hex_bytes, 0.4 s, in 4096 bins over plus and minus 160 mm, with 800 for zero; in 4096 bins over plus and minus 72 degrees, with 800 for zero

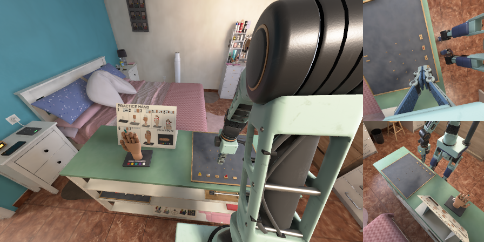R 200 569 358, 1 100 0, -8 0 -100, 1. Base. Camera 1543, 0 65 76, 100 0 0

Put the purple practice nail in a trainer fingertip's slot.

35A7575867F97FE7E8FFF800800800
